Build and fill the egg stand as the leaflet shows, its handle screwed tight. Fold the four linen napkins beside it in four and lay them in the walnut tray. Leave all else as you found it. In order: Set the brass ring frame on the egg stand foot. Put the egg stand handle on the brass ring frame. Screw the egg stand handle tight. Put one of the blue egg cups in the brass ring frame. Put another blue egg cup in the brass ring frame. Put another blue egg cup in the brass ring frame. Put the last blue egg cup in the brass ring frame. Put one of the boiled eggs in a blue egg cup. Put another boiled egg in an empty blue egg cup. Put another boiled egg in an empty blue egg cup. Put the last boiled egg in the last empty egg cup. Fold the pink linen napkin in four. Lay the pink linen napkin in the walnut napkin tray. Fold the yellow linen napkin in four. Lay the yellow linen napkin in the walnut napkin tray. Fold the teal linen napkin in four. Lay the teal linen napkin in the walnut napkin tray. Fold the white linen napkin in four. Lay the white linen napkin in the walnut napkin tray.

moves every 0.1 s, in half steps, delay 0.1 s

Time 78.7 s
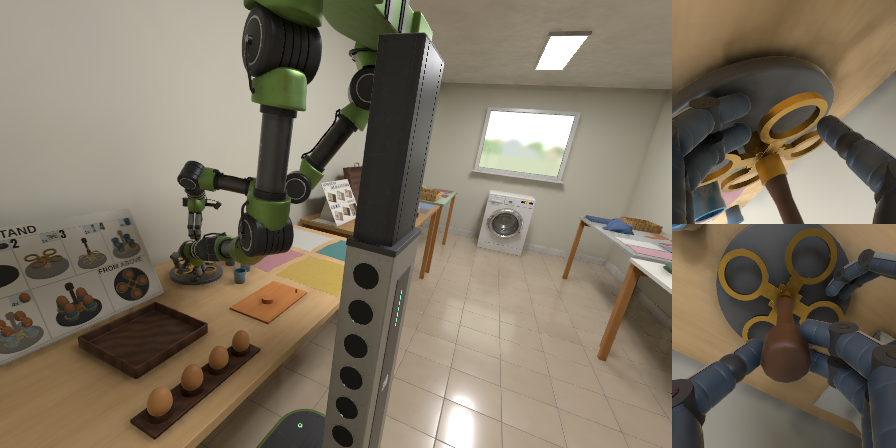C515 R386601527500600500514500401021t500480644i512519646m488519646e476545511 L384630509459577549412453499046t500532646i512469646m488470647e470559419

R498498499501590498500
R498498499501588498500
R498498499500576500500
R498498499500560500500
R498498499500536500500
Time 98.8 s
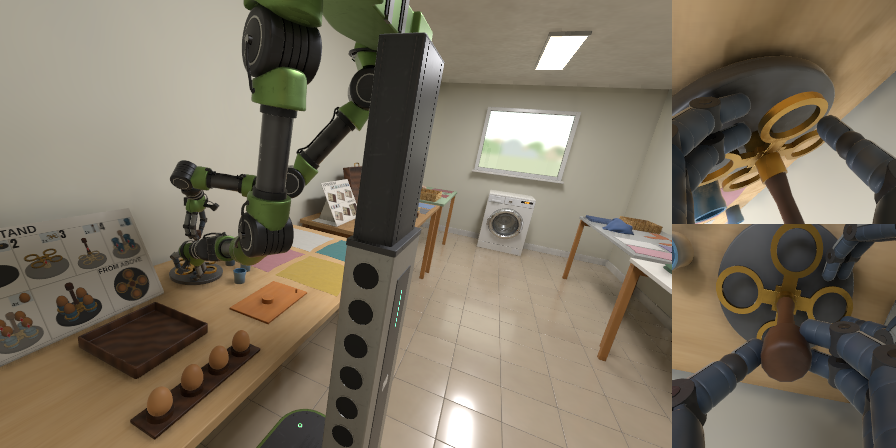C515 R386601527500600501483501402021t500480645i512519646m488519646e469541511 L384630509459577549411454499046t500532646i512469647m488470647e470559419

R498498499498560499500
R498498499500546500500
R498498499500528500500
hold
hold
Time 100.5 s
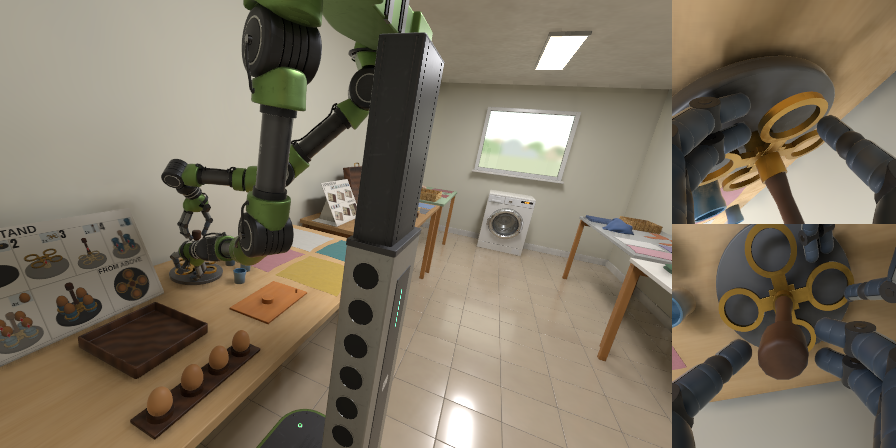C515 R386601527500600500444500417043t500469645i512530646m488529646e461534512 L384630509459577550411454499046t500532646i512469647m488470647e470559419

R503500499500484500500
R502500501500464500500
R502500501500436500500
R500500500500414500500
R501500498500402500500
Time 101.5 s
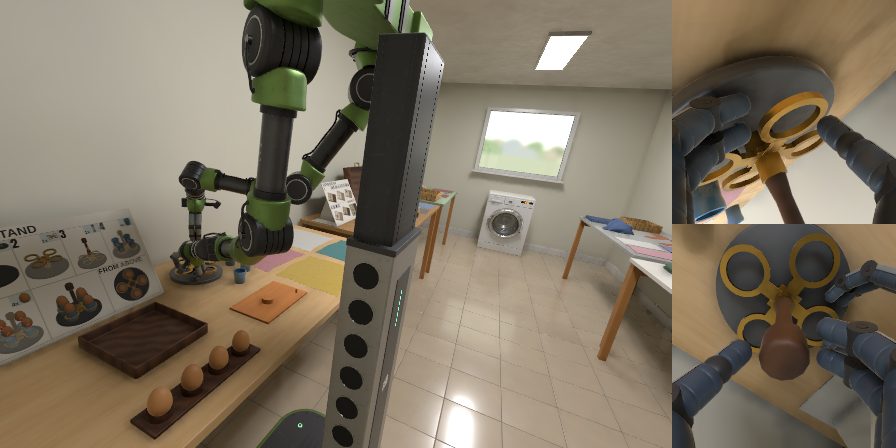C515 R386601527501600500539499408044t500469645i512530646m488530646e477546511 L384630509459577550411454499046t500532646i512469647m488470647e470559419

R502500501499394502500
R502500501499398502500
R502500501499414502500
R501500503501432503500
R502498501502458501500
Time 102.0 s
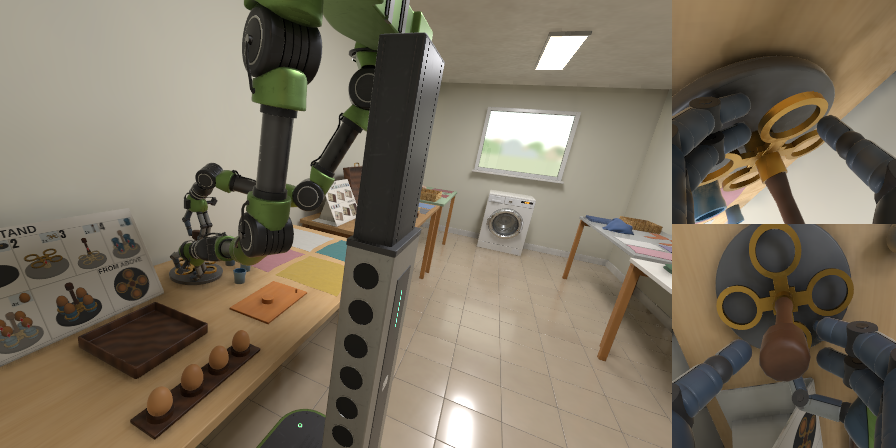C515 R386601527500600500590500457044t500469645i512530646m488530646e487551514 L384630509459577550411454499046t500532646i512469647m488470647e470559419

hold
R500498500
Rt500504500i500497500m500497500 Li500480502
Ri500496500m500496500
Rt500505500m500496500
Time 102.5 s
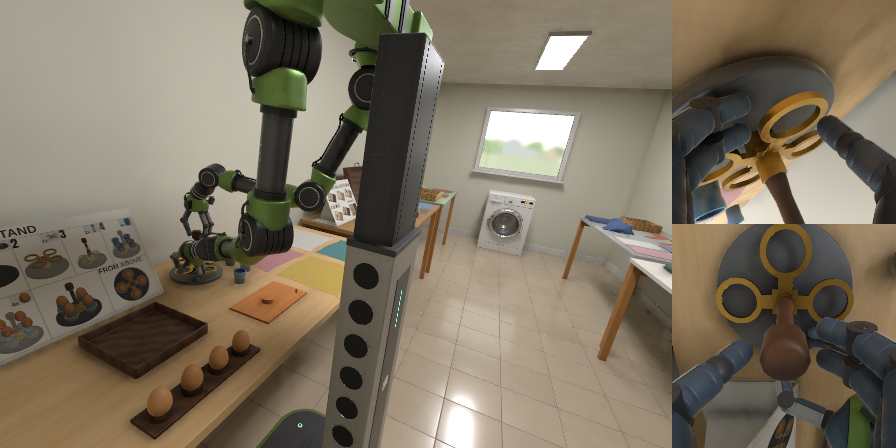C515 R386601527500600501595500469041t500470645i512529646m488529646e488551515 L384630509459577550411454499046t500532646i512469647m488470647e470559419

Rt500504500i500496500m500496500
Rt500504500i500496500m500496500
Rt500504500i500496500m500496500
Rt500504500i500496500m500496500
Rt500504500i500496500m500496500
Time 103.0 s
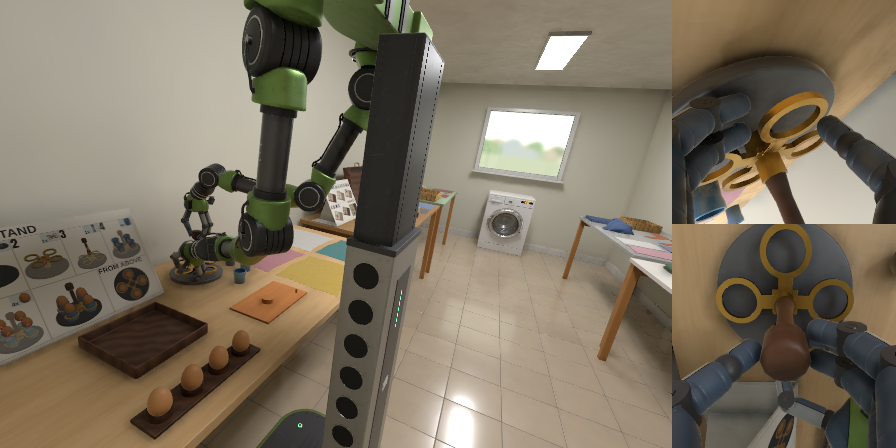C515 R386601527500600501595500469029t500477645i512523646m488523646e488551515 L384630509459577550411454499046t500532646i512469647m488470647e470559419

Rt500499500i500496500m500496500
Rt500499500i500496500m500496500
Rt500501500i500501500m500501500
Rt500510497i500495498m500494498
Rt500519493i500488496m500488496
Rt500525489i500482493m500481493
Rt500523490i500483494
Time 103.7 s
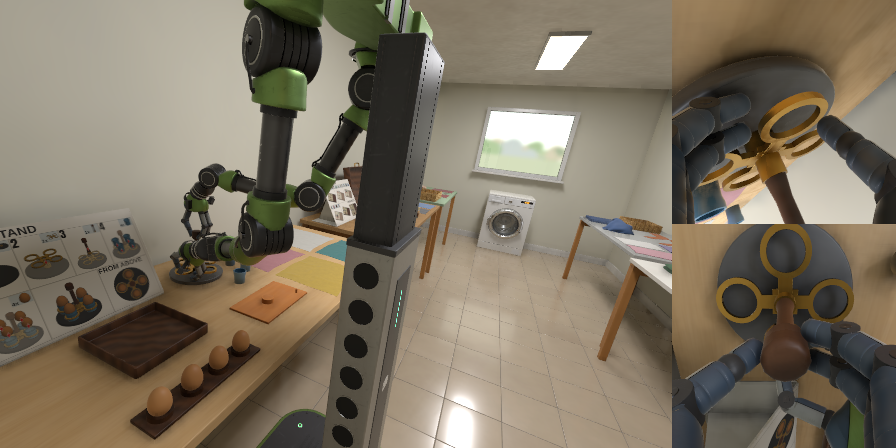C515 R386601527500600501595500469023t500479645i512520646m488520646e488551515 L384630509459577550411454499046t500532646i512469646m488470647e470559419

Ri500483494
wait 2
R502500501500512500500
R502500501500524500500
R503500499500544500500
R501500498500556500500
R501500498500566500500
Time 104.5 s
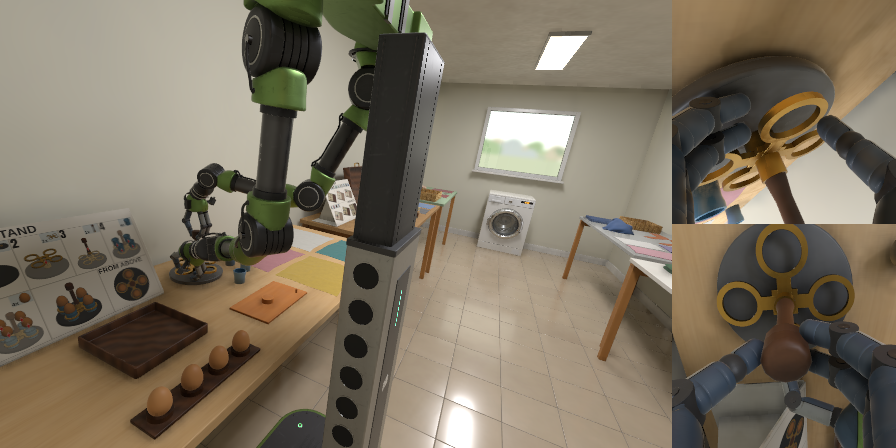C515 R386601527500600500591500459022t500480644i512519646m488519646e487551514 L384630509459577550411454499046t500532646i512469647m488470647e470559419

R501500498500570500500
R501500498500570500500
R501500498500570500500
R501500498502570501500
R501500498502570501500
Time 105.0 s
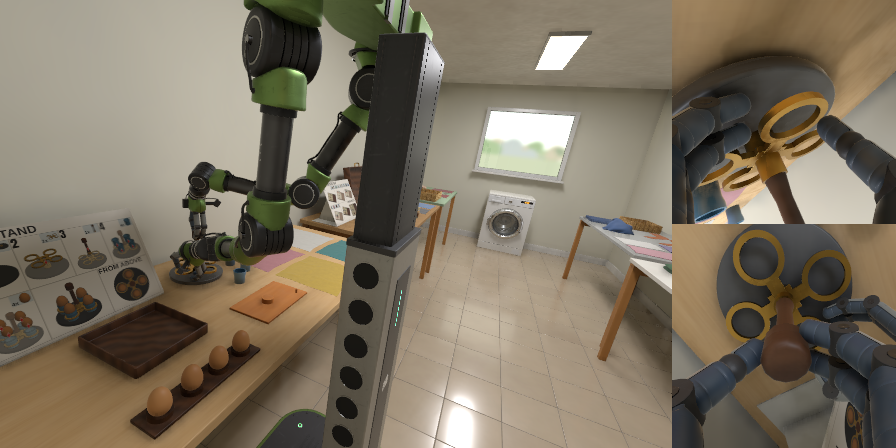C515 R386601527500600500561500420022t500480644i512519646m488519646e482549512 L384630509459577549411454499046t500532646i512469647m488470647e470559419

R501500498500572500500
R500500500500572500500
R500500500500570500500
R499500497501570498500
R499500497500570500500
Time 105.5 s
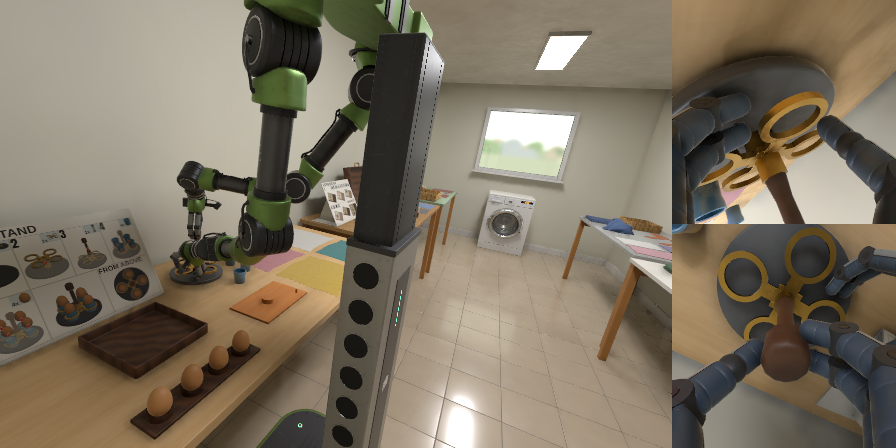C515 R386601527500600500513500401022t500480644i512519646m488519646e475544511 L384630509459577550411453499046t500532646i512469647m488470647e470559419

R498500499500570500500
R498500499500570500500
R498500499500568500500
R498498499498560499500
R498500499498546499500
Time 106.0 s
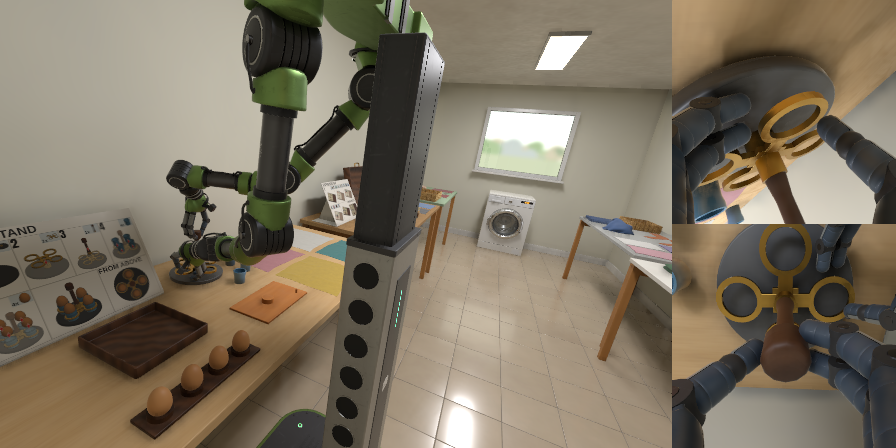C515 R386601527500600500463500407022t500480644i512519646m488519646e466538511 L384630509459577550412453499045t500532646i512469647m488470647e470559419

R498500499498528499500
R498498499500514500500
hold
hold
hold
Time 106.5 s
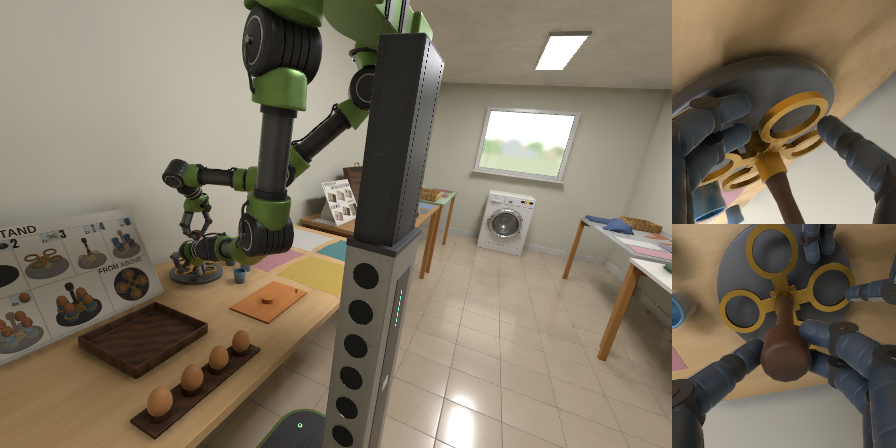C515 R386601527500600500444500417022t500480644i512519646m488519646e462535512 L384630509459577549411453499046t500532646i512469647m488470647e470559419

Rt500512496i500492497m500491497
Rt500501500i500499500m500499500
Rt500499500i500501500m500501500
Rt500498500i500503500m500503500
Rt500497500i500504500m500504500
Rt500493500i500509500m500509500
Rt500491500
Rt500494500m500507500
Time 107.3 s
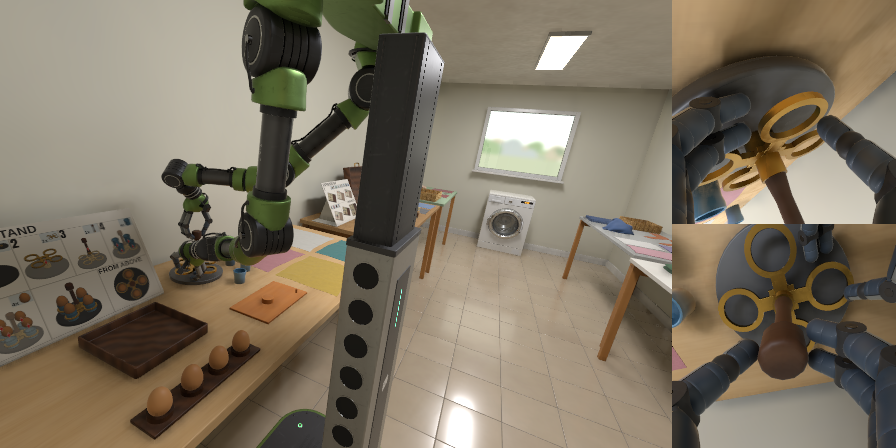C515 R386601527500600500444500417035t500473645i512525646m488525646e461535512 L384630509459577550411454499046t500532646i512469647m488470647e470559419

Ri500503500
hold
R502500501500490500500
R502500501500474500500
R502502501500450500500
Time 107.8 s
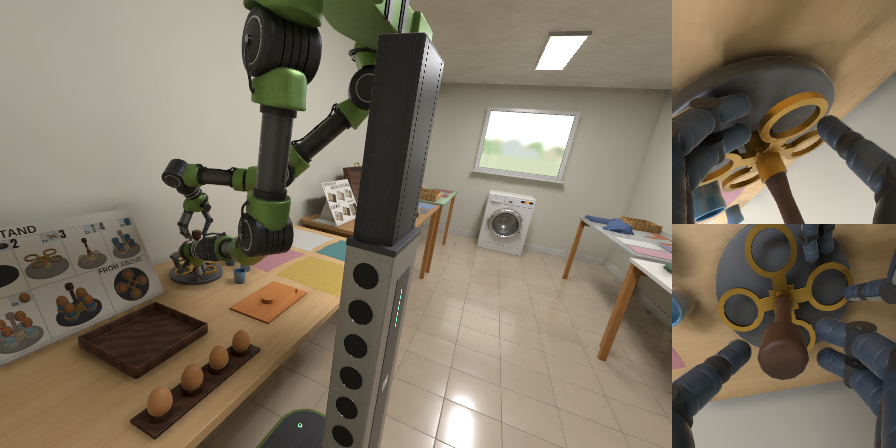C515 R386601527500600500446500416044t500468645i512529646m488530646e462535512 L384630509459577550411454499046t500532646i512469647m488470647e470559419

R501500498500426500500
R500500500500408500500
R501500498500398500500
R502500501500396500500
R502500501502394501500
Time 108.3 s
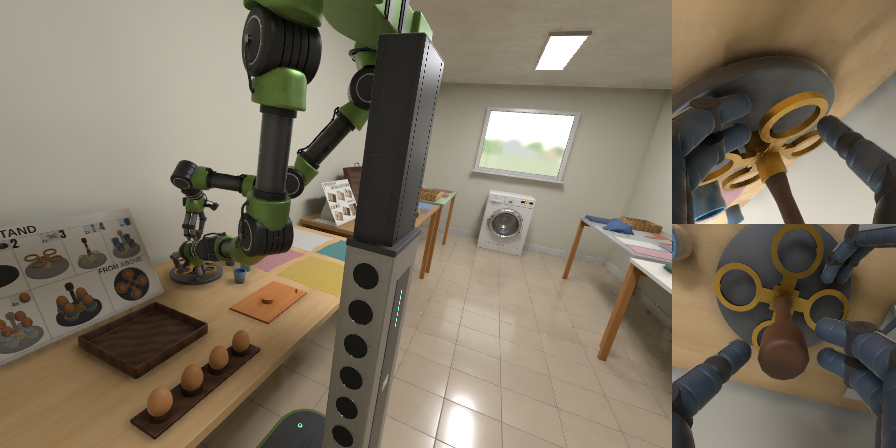C515 R386601527500600500502499400044t500468645i512529646m488530646e471542511 L384630509459577550411454499046t500532646i512469647m488470647e470559419

R502500501502394501500
R502500501502394501500
R502498501499396502500
R502498501499396502500
R501498503499406502500
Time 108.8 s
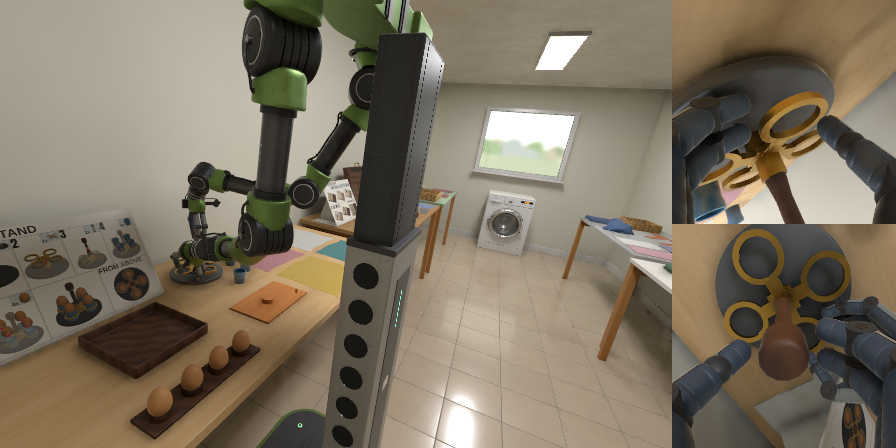C515 R386601527501600500571499430044t500468645i512529646m488530646e483549513 L384630509459577550411454499046t500532646i512469647m488470647e470559419

R501500503501422503500
R501500503501446503500
R502502501500470500500
R500500500500488500500
hold
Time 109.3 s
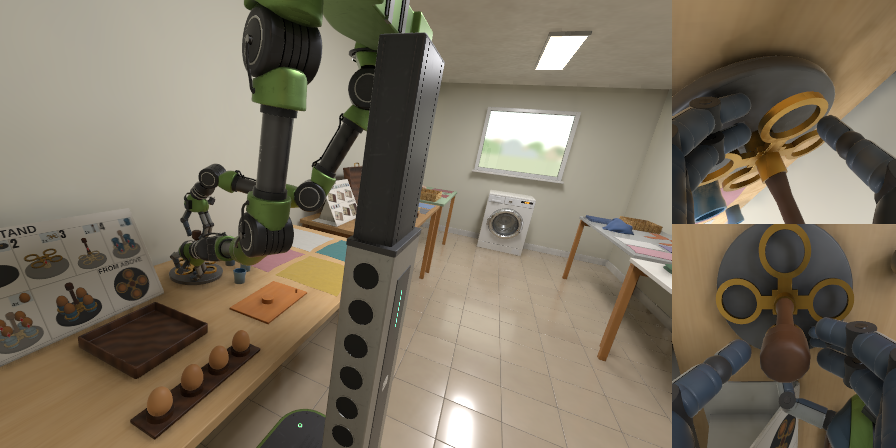C515 R386601527500600500595500469044t500468645i512529646m488530646e488551515 L384630509459577550411454499046t500532646i512469647m488470647e470559419

Rt500505500i500496500m500496500
hold
Rm500496500
Rt500504500i500496500m500496500
Rt500504500m500496500
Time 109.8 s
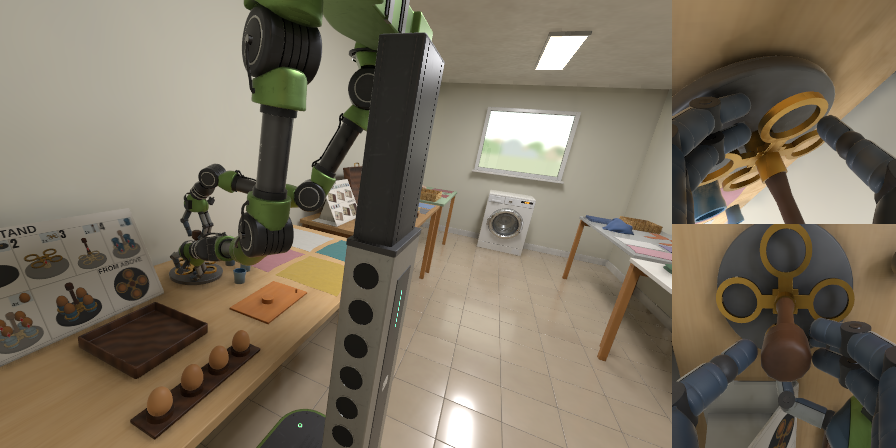C515 R386601527500600500595500469036t500473645i512526646m488526646e488551515 L384630509459577550411454499046t500532646i512469647m488470647e470559419

Rt500504501i500497501m500496501
Rt500504501i500497501m500496501
Rt500505500i500496500m500496500
Rt500506500i500495500m500494500
Rt500501500i500495500m500494500
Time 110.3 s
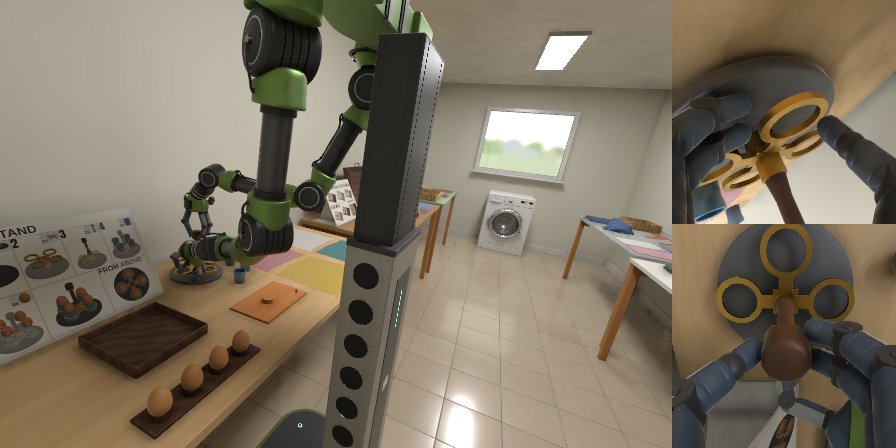C515 R386601527500600500595500469025t500478646i512521647m488521647e488551515 L384630509459577550411454499046t500532646i512469647m488470647e470559419

Rt500506498i500497499m500496499
Rt500515494i500490497m500490496
Rt500524489i500484494m500484493
Rt500526488i500482493m500481492
Ri500482493
R503498499
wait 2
R503498499500510500500
R503498499500522500500
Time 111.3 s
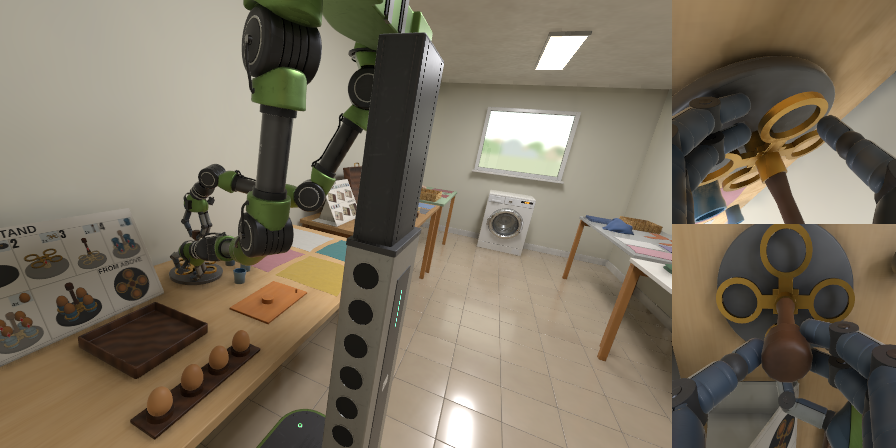C515 R386601527500600500595500469022t500480645i512519646m488519646e488551515 L384630509459577550411454499046t500532646i512469646m488470647e470559419

R503498499500538500500
R503498499500550500500
R503498499500560500500
R503498499500564500500
R503498499500564500500
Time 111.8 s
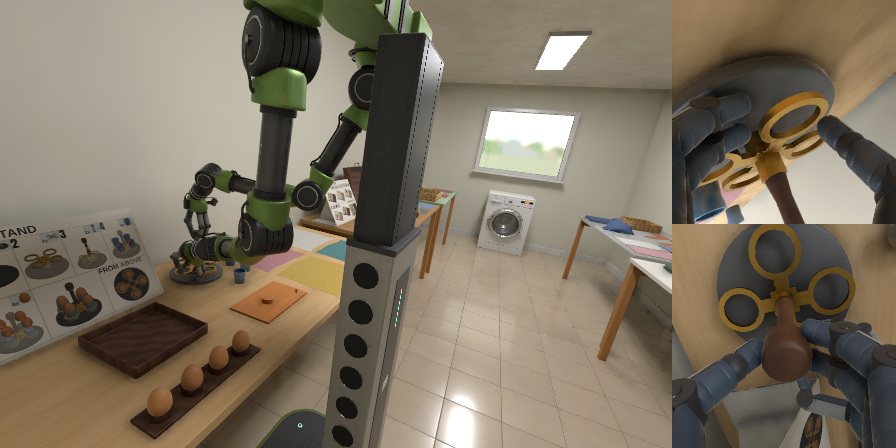C515 R386601527500600500584500445022t500480645i512519646m488519646e486551514 L384630509459577549411454499046t500532646i512469646m488470647e470559419

R501498498500564500500
R501498498500564500500
R501498498500564500500
R501498498500564500500
R501498498500564500500
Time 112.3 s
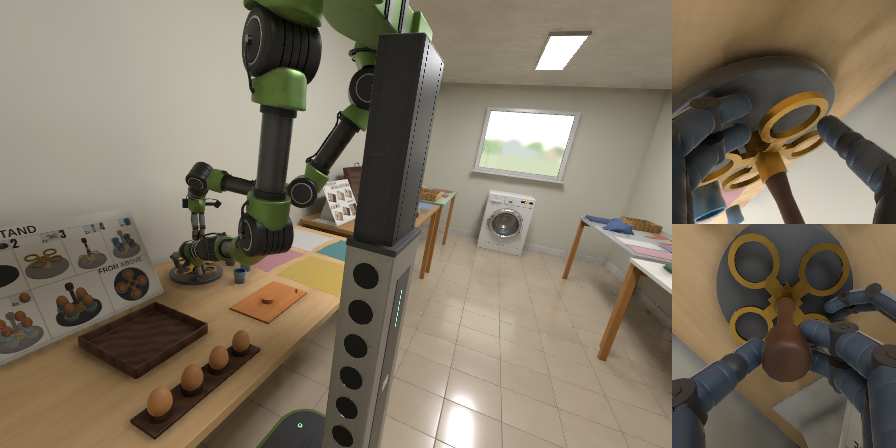C515 R386602527500600500550500414021t500480645i512519646m488519646e481548512 L384630509459577549411454499045t500532646i512469647m488470647e470559419

R501498498501564498500
R501498498501564498500
R499498497501564498500
R499498497500564500500
R499498497500564500500
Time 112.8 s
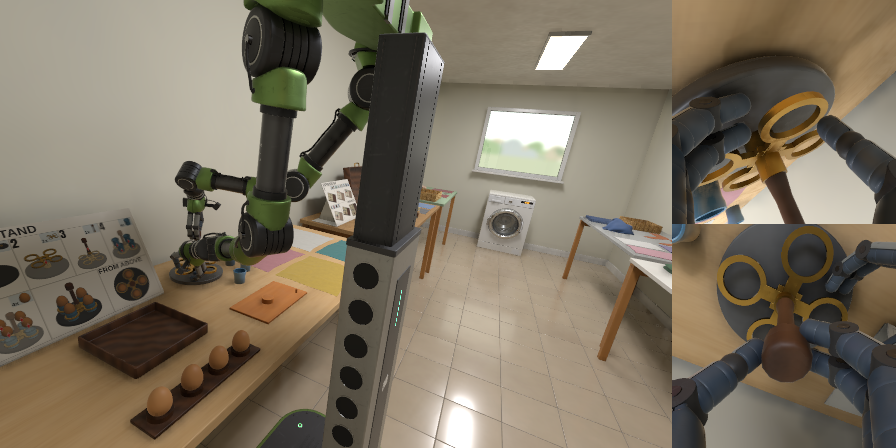C515 R386602527500600500506500400021t500480645i512519646m488519646e473543511 L384630509459577549411454499046t500532646i512469647m488470647e470559419

R499498497500564500500
R499498497500564500500
R499498497500562500500
R498498499500554500500
R498498499500542500500
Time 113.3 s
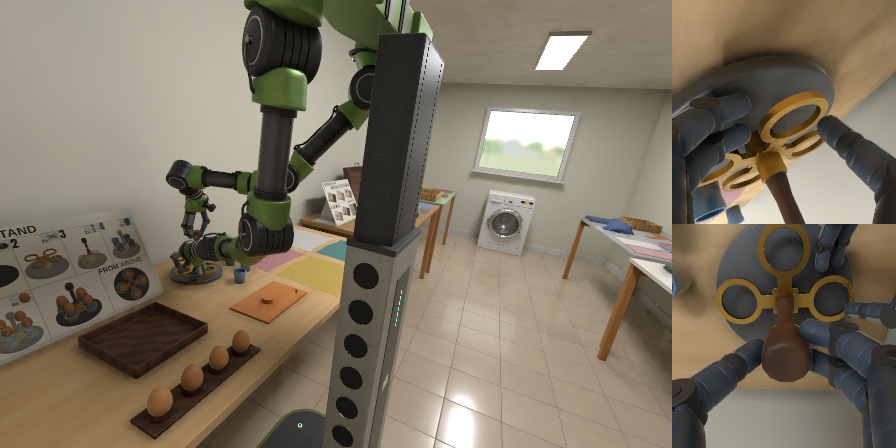C515 R386602527500600500461500408021t500480645i512519646m488519646e465538512 L384630509459577549411453499045t500532646i512469646m488470647e470559419

R498498499500526500500
hold
hold
hold
Rt500519493i500486495m500486495
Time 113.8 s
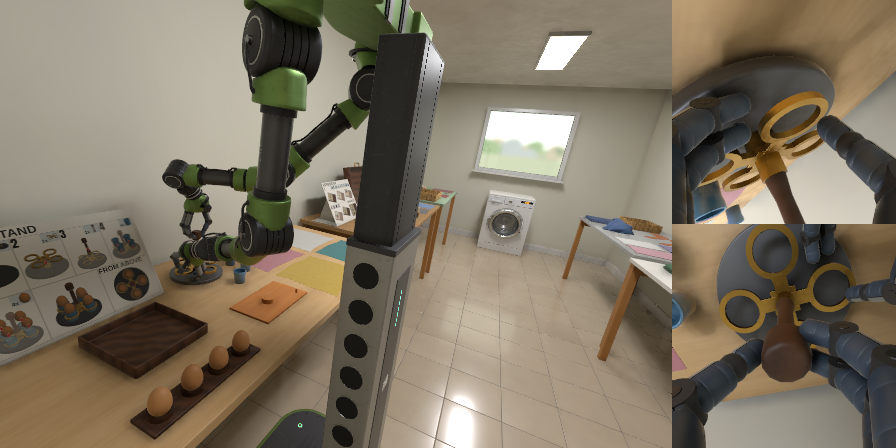C515 R386602527500600500444500417021t500480645i512519646m488519646e462535512 L384630509459577549411453499045t500532646i512469647m488470647e470559419

Rt500506498i500495499m500495499
Rt500499500i500501500m500501500
Rt500498500i500502500m500502500
Rt500498500i500504500m500504500
Rt500497500i500504500m500505500
Rt500491499i500509500m500509500
Rt500490499
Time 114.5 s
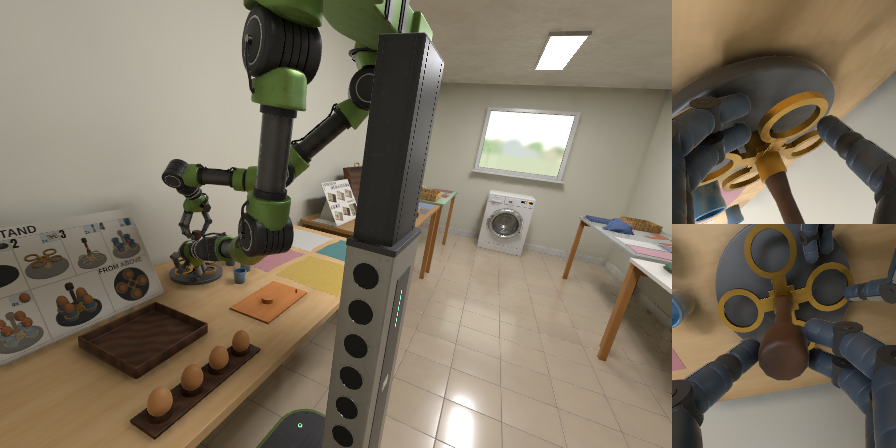C515 R386601527500600500444500417030t500476646i512522646m488523647e461535512 L384630509459577550411454499046t500532646i512469647m488470647e470559419

Rt500494500
Rt500499500
R502500501500498500500
R502500501500484500500
R502500501500464500500
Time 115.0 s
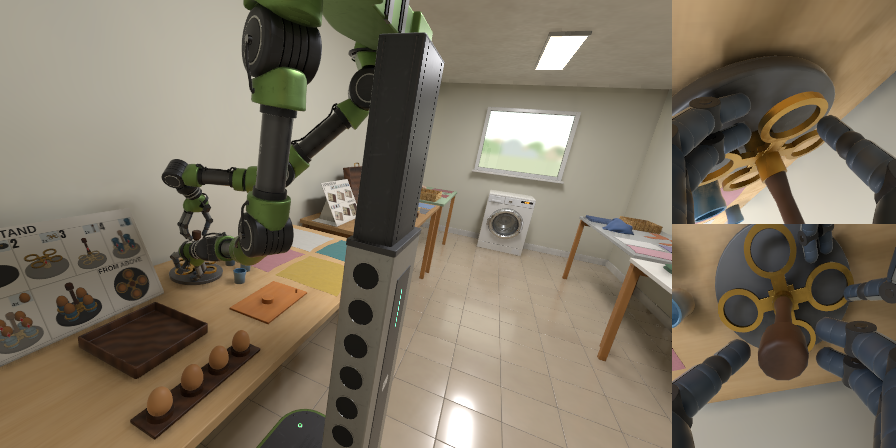C515 R386601527500600500444500417044t500468645i512530646m488530647e462535512 L384630509459577550411454499046t500532646i512469647m488470647e470559419

R503500499500436500500
R501500498500414500500
R502500501500402500500
R502498501502396501500
R502498501502396501500
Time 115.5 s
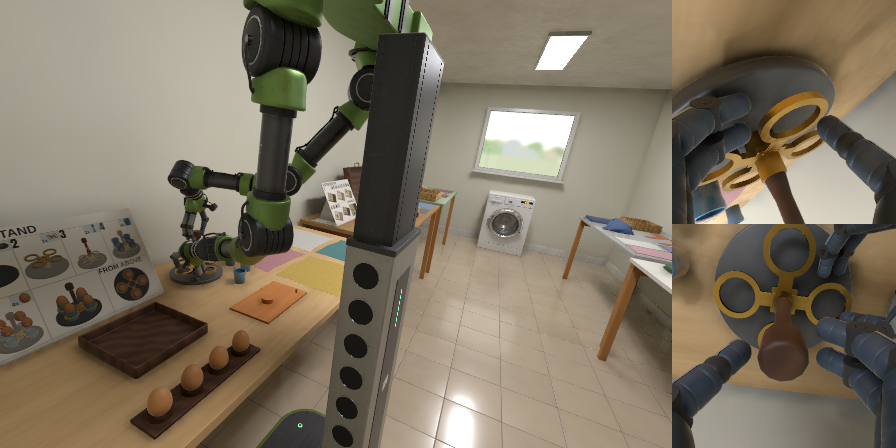C515 R386601527500600499487499401044t500468645i512530646m488530647e469541511 L384630509459577550411454499046t500532646i512469647m488470647e470559419

R503500499502394501500
R502500501500396500500
R502500501500396500500
R502500501499396502500
R502500501501398503500
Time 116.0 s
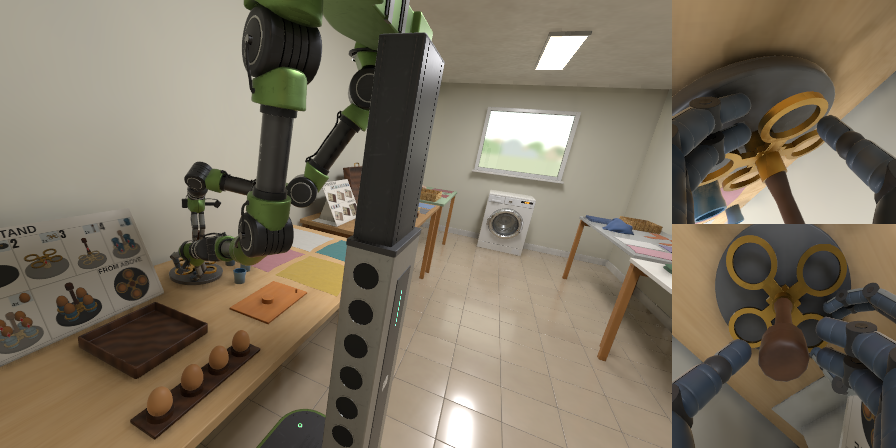C515 R386601527501600500559499420044t500468645i512530646m488530647e482548512 L384630509459577550411454499046t500532646i512469647m488470647e470559419

R501500503501412503500
R499498502501432503500
R499500502499458502500
hold
hold
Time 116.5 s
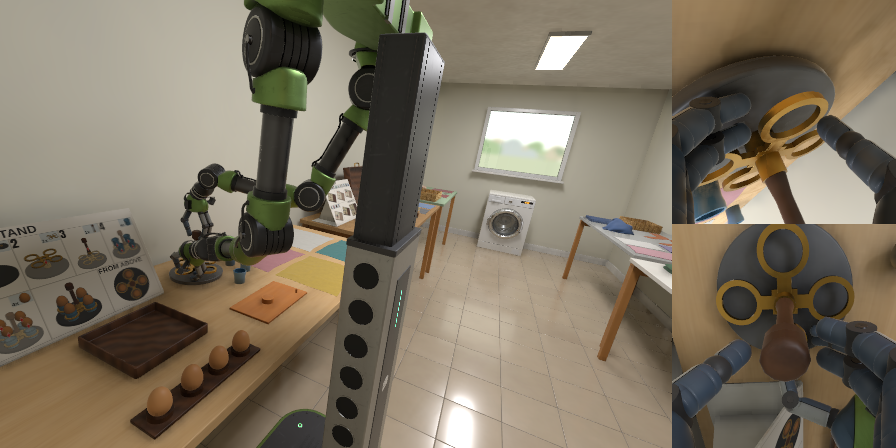C515 R386601527500600500594500467044t500468645i512530646m488530647e488551515 L384630509459577550411454499046t500532646i512469647m488470647e470559419

Rt500504500i500496500m500496500
Ri500495500m500495500
Rt500504500m500495500
Rt500504500i500495500m500495500
Rt500504500i500495500m500495500
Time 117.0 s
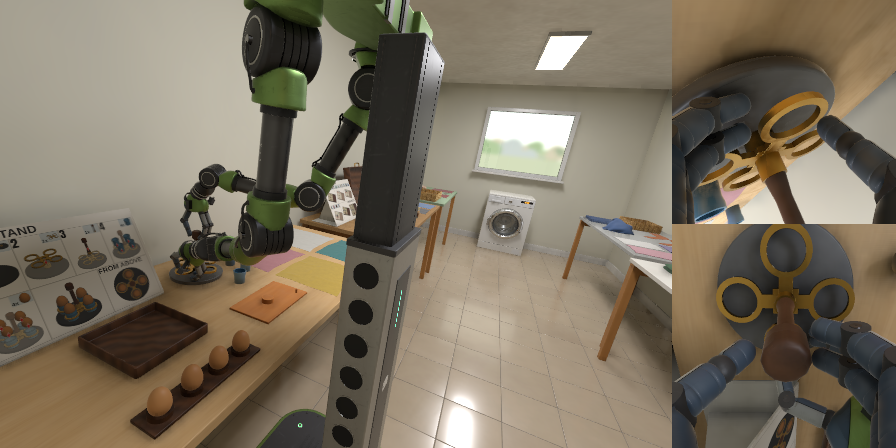C515 R386601527500600500595500469037t500472645i512526646m488526647e488551515 L384630509459577550411454499046t500532646i512469647m488470647e470559419

Rt500504500m500495500
Rt500504500i500495500m500495500
Rt500504500i500495500m500495500
Rt500504500m500499500
Rt500503499i500497499m500496499
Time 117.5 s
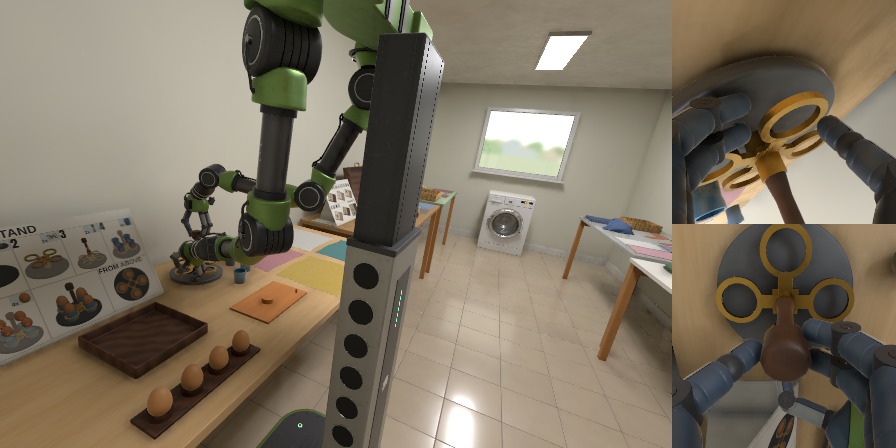C515 R386601527500600500595500469025t500478645i512520647m488520647e488551515 L384630509459577550411454499046t500532646i512469647m488470647e470559419

Rt500512495i500491496m500489496
Rt500520491i500484494m500482493
Rt500523490i500482493m500480492
hold
Rt500521491i500482493
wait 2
R503498499500510500500
R503498499500522500500
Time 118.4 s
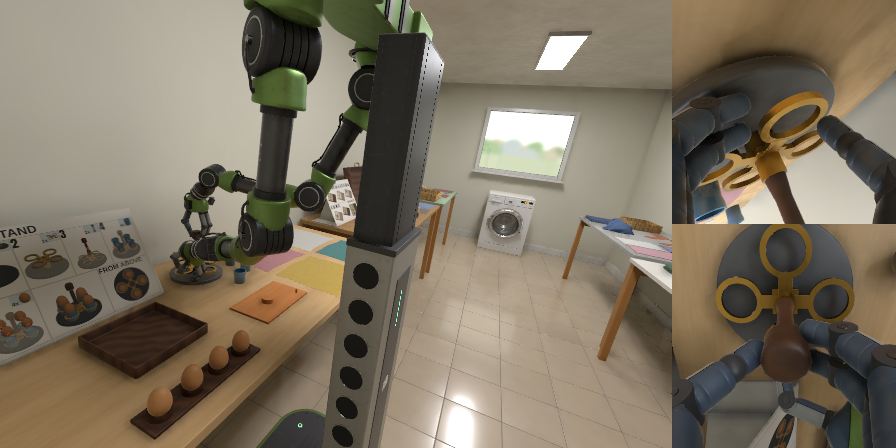C515 R386602527500600500595500469022t500480644i512519646m488519646e488551515 L384630509459577550411454499046t500532646i512469647m488470647e470559419

R500498500500538500500
R500498500500550500500
R500498500500560500500
R501498498502562501500
R501498498502564501500
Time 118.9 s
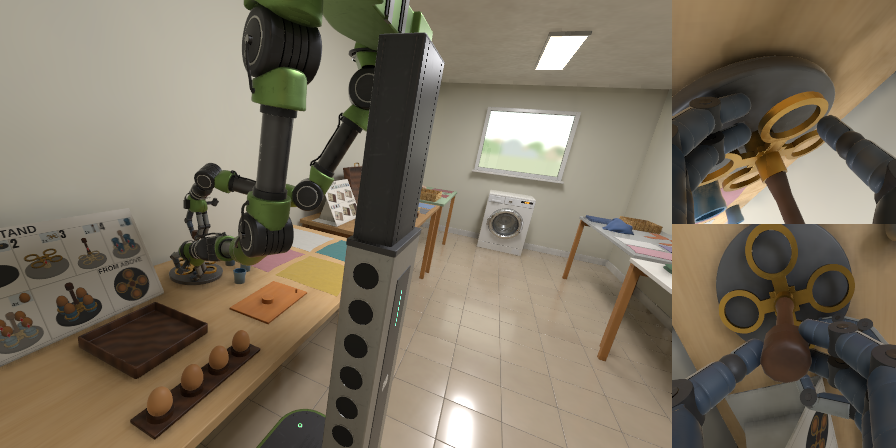C515 R386602527500600499581500441021t500480644i512518646m488519646e486551514 L384630509459577550411454499046t500532646i512469647m488470647e470559419

R500498500500562500500
R500498500500564500500
R500498500501562498500
R501498498501564498500
R501498498500562500500
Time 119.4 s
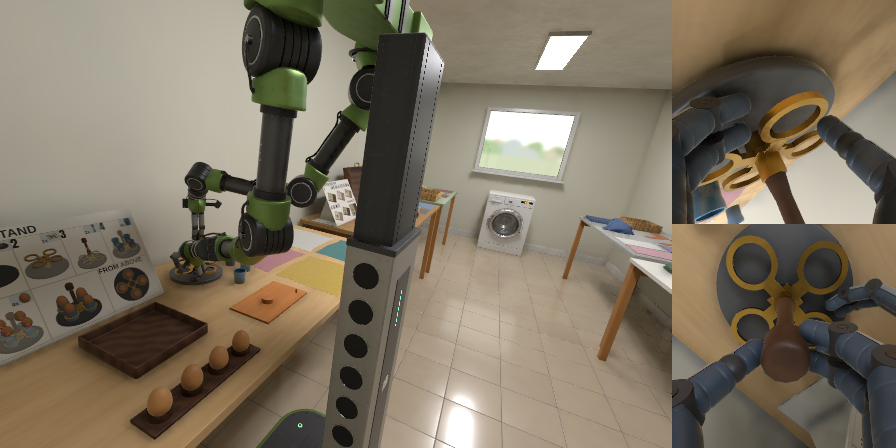C515 R386602527500600500546500411021t500480644i512518646m488519646e481548512 L384630509459577549411454499045t500532646i512469647m488470647e470559419

R500498500500564500500
R500498500500562500500
R500498500501564498500
R498498499501562498500
R498498499500562500500
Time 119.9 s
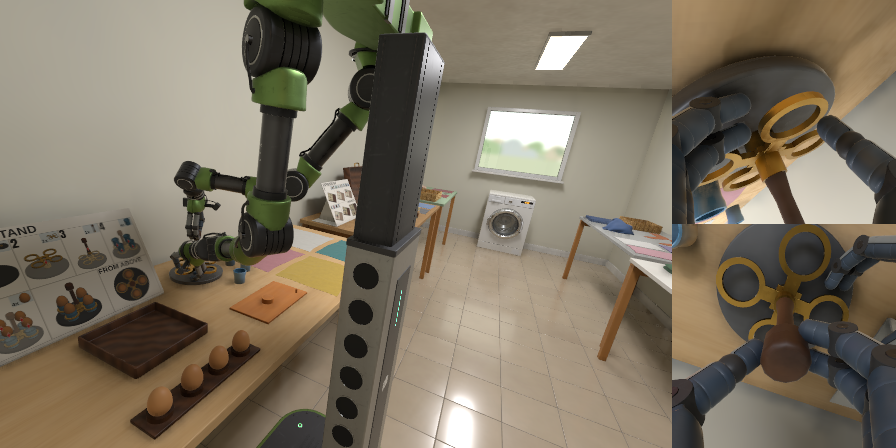C515 R386602527500600500501500400021t500480644i512518646m488519646e473544511 L384630509459577550411454499046t500532646i512469647m488470647e470559419

R498498499500562500500
R498498499500564500500
R498498499500562500500
R498498499500552500500
R498498499498540499500
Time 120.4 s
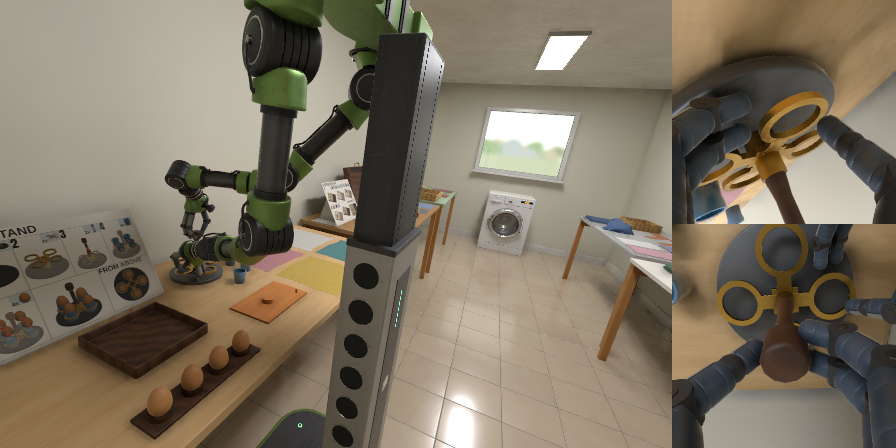C515 R386602527500600501457500410021t500480644i512518646m488518646e465537511 L384630509459577549412453499046t500532646i512469647m488470647e470559419

R500498500498526499500
hold
hold
hold
Rt500516494i500487495m500486495
Rt500506499i500495499m500495499
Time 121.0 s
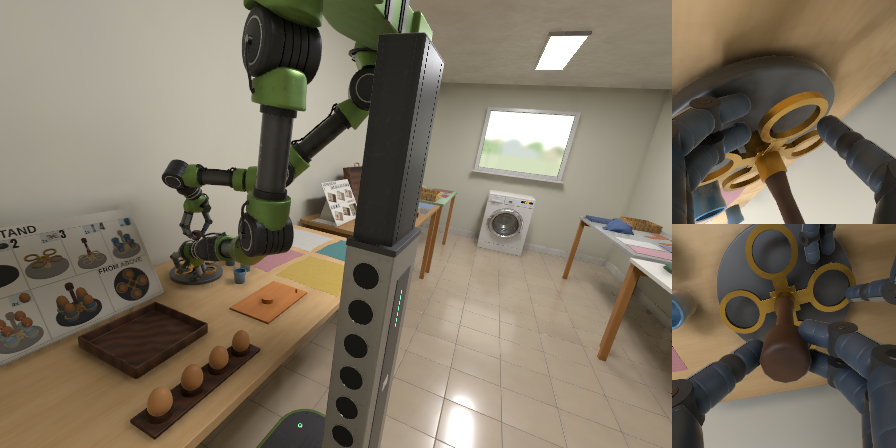C515 R386602527500600500444500417022t500479644i512518646m488519646e462535512 L384630509459577550411454499046t500532646i512469647m488470647e470559419

Rt500499500i500501500m500501500
Rt500498500i500502500m500502500
Rt500497500i500503500m500503500
R500500500t500497500i500504500m500504500
Rt500491500i500510500m500509500
Rt500492500
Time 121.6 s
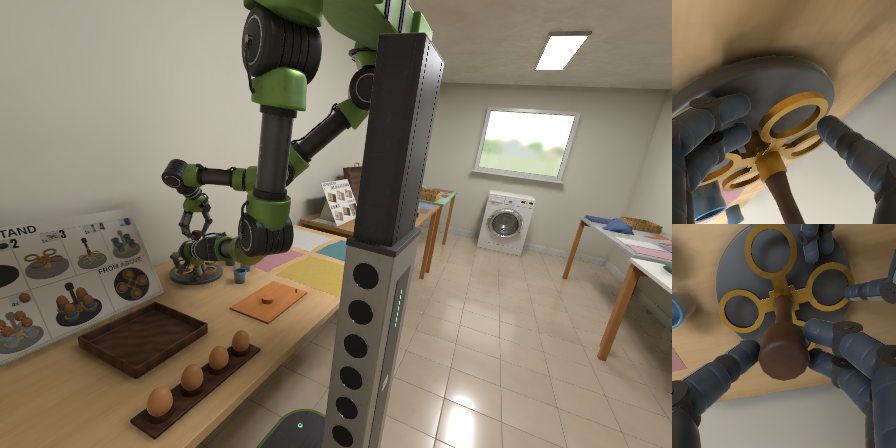C515 R386601527500600500444500417030t500475645i512522646m488523647e461534512 L384630509459577550411454499046t500532646i512469647m488470647e470559419

Rt500495500m500506500
Rm500503500
R502500501500496500500
R502500501500482500500m500501500
R500500500500464500500
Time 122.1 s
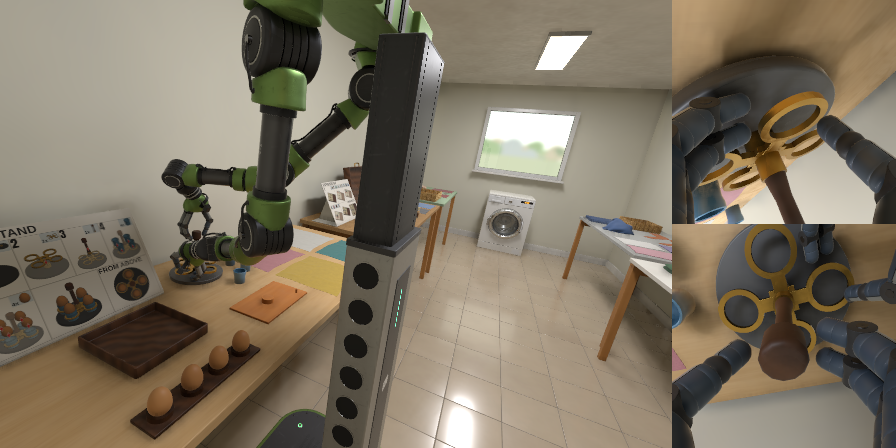C515 R386601527500600500445500417044t500468645i512530646m488530647e461534512 L384630509459577550411454499046t500532646i512469647m488470647e470559419

R500500500500436500500
R501500498500416500500
R503500499500402500500
R503498499502396501500
R502498501501394503500
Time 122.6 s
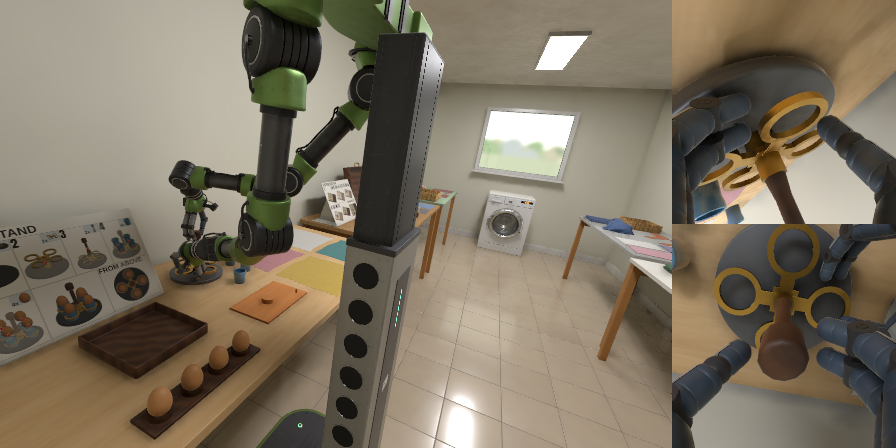C515 R386601527501600500494500400045t500468645i512530646m488530647e469541511 L384630509459577550411454499046t500532646i512469647m488470647e470559419

R502500501501394503500
R502500501500396500500
R502500501500396500500
R502500501500396500500
R501500503501398503500
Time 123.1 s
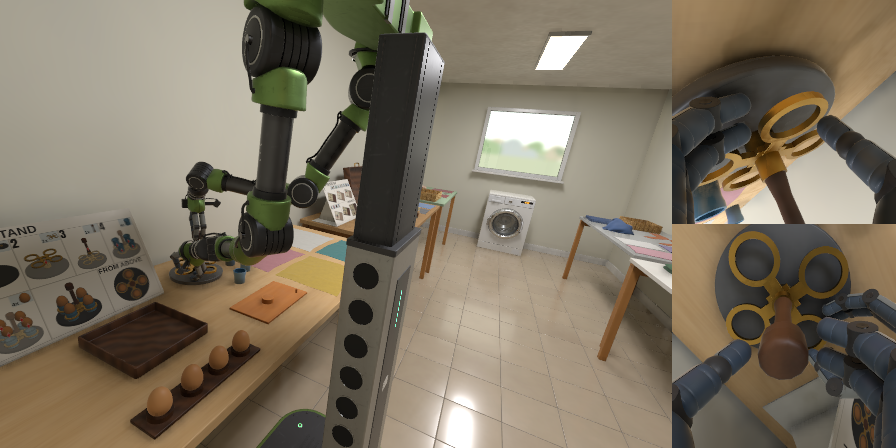C515 R386601527501600500566499425045t500468645i512530646m488530647e482548512 L384630509459577550411454499046t500532646i512469647m488470647e470559419

R501500503501412503500
R501500503501432503500
R502500501499458502500
hold
hold
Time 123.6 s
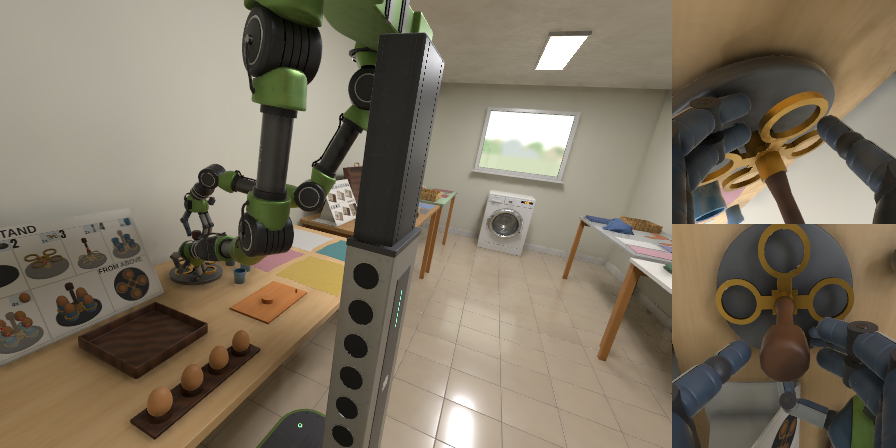C515 R386601527500600500595500468045t500468645i512531646m488530647e488551515 L384630509459577550411454499046t500532646i512469647m488470647e470559419

Rt500503500i500496500m500496500
Rt500504500m500495500
Ri500496500m500495500
Rt500504500i500496500m500495500
Rt500504500i500496500m500495500
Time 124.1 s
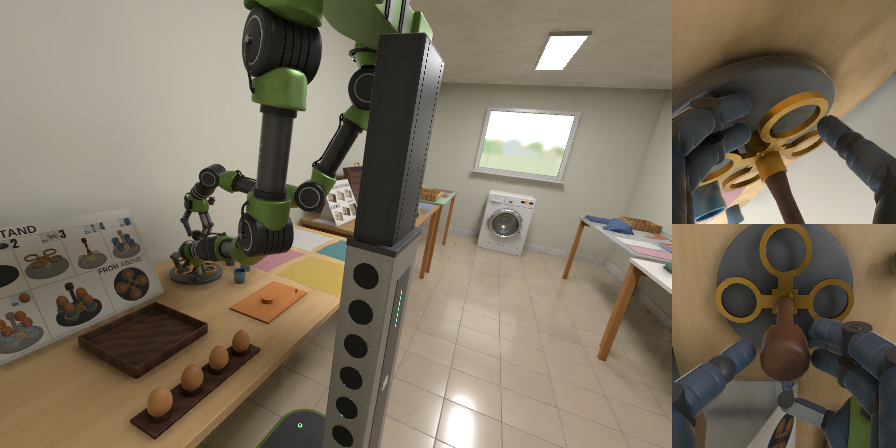C515 R386601527500600500595500469037t500472645i512527646m488526647e488552515 L384630509459577550411454499046t500532646i512469647m488470647e470559419

Ri500496500m500495500
Rt500504500i500496500m500495500
Rt500504500i500496500m500495500
Ri500496500m500495500
Rt500499501i500496501m500501500
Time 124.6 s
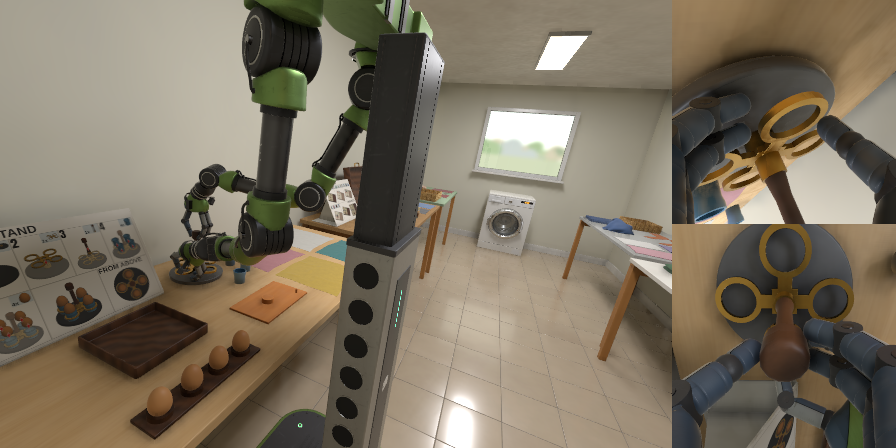C515 R386601527500600500595500469026t500477645i512521646m488520647e488552515 L384630509459577550411454499046t500532646i512469647m488470647e470559419

Ri500496500
Rt500504499i500498499m500495498
Rt500513495i500492496m500488496
Rt500515494i500490496m500487496
Rt500515494i500489496m500487496
R500498500t500516494i500488496m500486495
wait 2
R500498500500510500500
R500498500500522500500
